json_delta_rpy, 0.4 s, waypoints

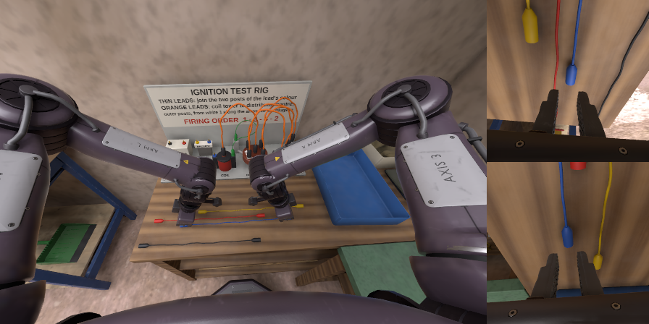R 389 -189 60, 1 -42 -91, 100 1 0, 22. L 388 204 61, 0 42 -91, -100 -2 0, 22. Base. Head -3 48. Camera 135 -5 645, 66 -4 -75, -6 -100 0

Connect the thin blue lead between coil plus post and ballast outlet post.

{"right": {"position": {"x": 1.1, "y": -2.1, "z": -46.0}, "rotation": {"roll": 0.5, "pitch": 0.0, "yaw": 0.0}}, "left": {"position": {"x": -4.4, "y": 1.7, "z": -47.0}}, "base": {"forward": -0.1, "left": 0.1, "turn_left": 0.0}}
